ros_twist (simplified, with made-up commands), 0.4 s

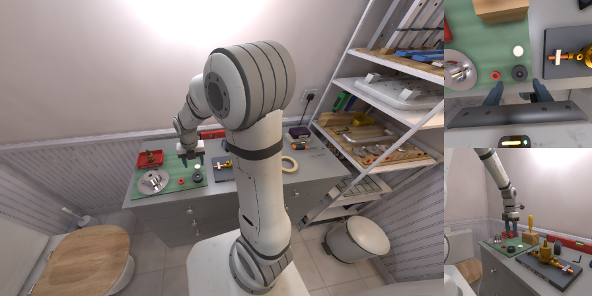R 463 128 124, 0 -1 -100, -11 -99 1, 63. Base. Camera 2 127 664, 68 -20 -70, -28 -96 0

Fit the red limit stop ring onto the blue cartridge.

twist: {linear: {x: -0.005, y: 0.162, z: -0.086}, angular: {x: 0.00, y: 0.00, z: 0.11}}
gripper: {position: 0.063}
cmd_vel: {linear: {x: 0.000, y: 0.000}, angular: {z: 0.000}}
